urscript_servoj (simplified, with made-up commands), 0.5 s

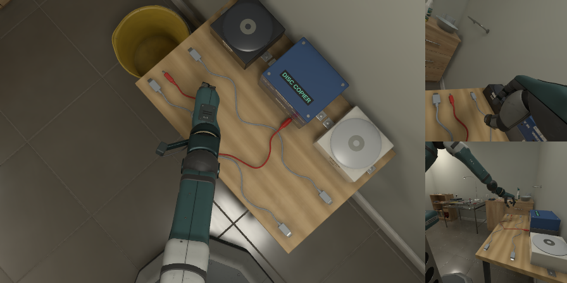R joints 77 32 105 -10 8, 226 -627 136, 14 -25 -96, 11 -96 26, 15, tips 15 26 124, 15 68 125, 7 43 74. Torso joints 587. Base. Camera 135 -430 1373, 3 -9 -100, -94 -35 1
servoj([1.3424, 0.5623, 1.8272, -0.1675, 0.1368])
rq_move(215)
set_thumb([0.015, 0.026, 0.124])
set_index([0.015, 0.068, 0.125])
set_middle([0.007, 0.043, 0.074])
set_torso([0.587])
set_base([0.000, 0.000, 0.0000])

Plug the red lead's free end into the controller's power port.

servoj([1.3052, 0.6668, 1.8532, -0.3748, 0.7590])
rq_move(216)
set_middle([0.006, 0.044, 0.074])
set_base([0.000, 0.000, 0.0004])
